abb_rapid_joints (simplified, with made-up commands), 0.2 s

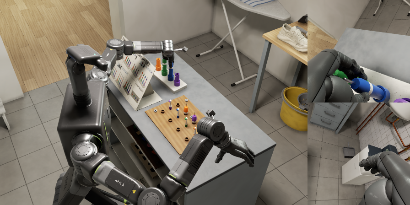R joints 93 44 -65 91 -114 90 -139, 559 -234 389, 0 0 -100, 100 0 0, 96, tips 15 -12 123, 21 106 124, 4 106 125, -13 107 122, -28 104 102. L joints 58 79 -66 71 50 -73 83, 405 710 148, 2 -1 -100, -11 -99 1, 18, tips 15 -28 125, 25 -60 126, 6 -60 125, -10 -43 56, -22 -42 51. Torso joints 384. Base. Camera 255 -985 1398, 1 73 -68, 100 -4 -3
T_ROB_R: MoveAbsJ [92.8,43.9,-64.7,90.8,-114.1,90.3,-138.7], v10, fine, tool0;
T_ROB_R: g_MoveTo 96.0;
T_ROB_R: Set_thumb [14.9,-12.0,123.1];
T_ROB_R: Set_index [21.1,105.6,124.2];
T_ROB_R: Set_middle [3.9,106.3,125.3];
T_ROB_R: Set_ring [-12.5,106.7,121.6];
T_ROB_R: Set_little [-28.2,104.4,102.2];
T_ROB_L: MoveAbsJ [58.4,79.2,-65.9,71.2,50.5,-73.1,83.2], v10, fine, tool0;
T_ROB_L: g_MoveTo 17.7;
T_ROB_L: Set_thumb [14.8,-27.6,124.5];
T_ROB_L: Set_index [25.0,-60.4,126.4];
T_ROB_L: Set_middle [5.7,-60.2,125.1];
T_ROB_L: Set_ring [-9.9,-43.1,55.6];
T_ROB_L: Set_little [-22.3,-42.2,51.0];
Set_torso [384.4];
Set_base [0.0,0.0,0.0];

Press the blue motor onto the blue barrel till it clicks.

T_ROB_L: MoveAbsJ [57.6,79.1,-66.1,70.9,50.5,-72.2,83.7], v40, fine, tool0;
T_ROB_L: g_MoveTo 2.7;
T_ROB_L: Set_thumb [19.0,-53.5,115.5];
T_ROB_L: Set_index [21.5,-45.4,121.1];
T_ROB_L: Set_middle [5.4,-49.2,120.0];
T_ROB_L: Set_ring [-10.0,-43.3,55.4];
T_ROB_L: Set_little [-22.0,-42.1,51.2];
Set_base [0.0,-0.1,0.0];
